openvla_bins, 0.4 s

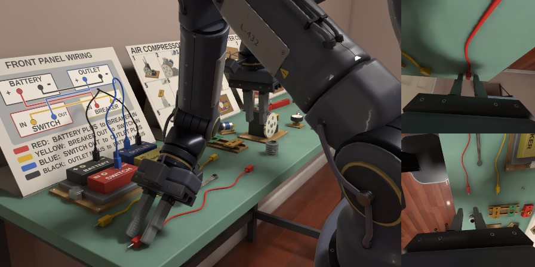R 129 -38 919, 9 91 41, -81 -17 56, 24. L -99 165 656, -41 85 -33, 81 18 -56, 24. Base. Camera 374, 0 -95 -30

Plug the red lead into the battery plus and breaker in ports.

128 128 128 128 128 128 55 128 128 128 128 128 128 0 128 128 128
